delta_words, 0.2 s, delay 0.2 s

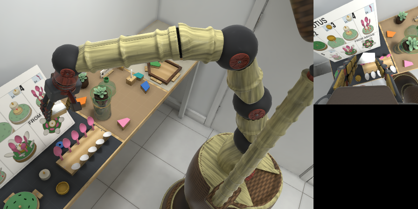R -267 689 541, -32 93 16, 75 14 65, 63. Camera 950, 8 76 65, 99 -10 0

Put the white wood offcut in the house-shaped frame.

R right 78 away 98 tipnear 3 ccw 3 tipleft 1 close 8
